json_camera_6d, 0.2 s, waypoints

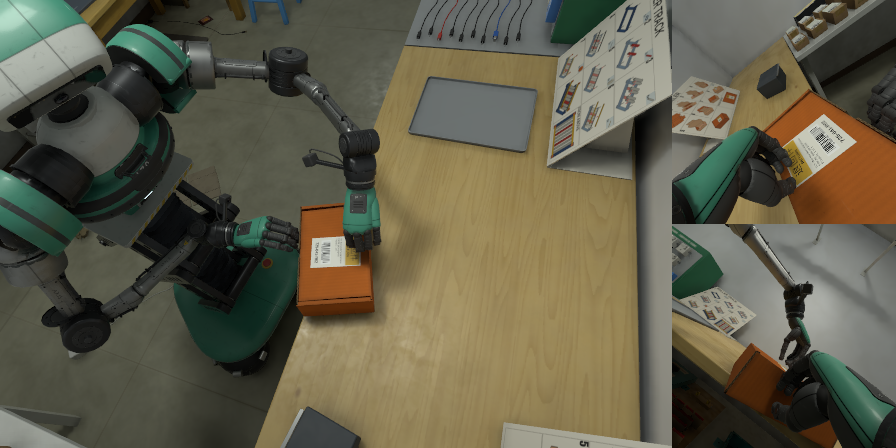R -106 35 988, 85 34 40, 52 -38 -77, 16, tips 15 31 125, 21 62 125, 4 62 125, -12 63 122, -27 65 110. L 48 30 900, 15 50 85, 11 -87 49, 13, tips 15 -33 125, 21 -61 125, 4 -60 125, -13 -61 122, -28 -63 109. Base. Camera 889, -15 -50 -85
{"right": {"position": [-0.106, 0.035, 0.988], "rotation": [0.109, -0.862, 0.496, 0.516, -0.377, -0.769], "gripper": 0.016, "thumb": [0.015, 0.031, 0.125], "index": [0.021, 0.062, 0.125], "middle": [0.004, 0.062, 0.125], "ring": [-0.012, 0.063, 0.122], "little": [-0.027, 0.065, 0.110]}, "left": {"position": [0.048, 0.030, 0.900], "rotation": [-0.983, -0.019, 0.180, 0.106, -0.865, 0.490], "gripper": 0.013, "thumb": [0.015, -0.033, 0.125], "index": [0.021, -0.061, 0.125], "middle": [0.004, -0.060, 0.125], "ring": [-0.013, -0.061, 0.122], "little": [-0.028, -0.063, 0.109]}, "base": [0.000, 0.000, 0.000]}

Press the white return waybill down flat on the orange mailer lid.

{"right": {"position": [-0.089, 0.034, 0.986], "rotation": [0.109, -0.862, 0.496, 0.518, -0.376, -0.768], "gripper": 0.017, "thumb": [0.015, 0.031, 0.124], "index": [0.021, 0.063, 0.125], "middle": [0.005, 0.063, 0.125], "ring": [-0.012, 0.063, 0.122], "little": [-0.027, 0.065, 0.110]}, "left": {"position": [0.057, 0.027, 0.893], "rotation": [-0.983, -0.019, 0.180, 0.106, -0.865, 0.491], "gripper": 0.013, "thumb": [0.015, -0.032, 0.125], "index": [0.021, -0.061, 0.125], "middle": [0.004, -0.060, 0.125], "ring": [-0.013, -0.061, 0.122], "little": [-0.028, -0.063, 0.109]}, "base": [0.000, 0.000, 0.000]}
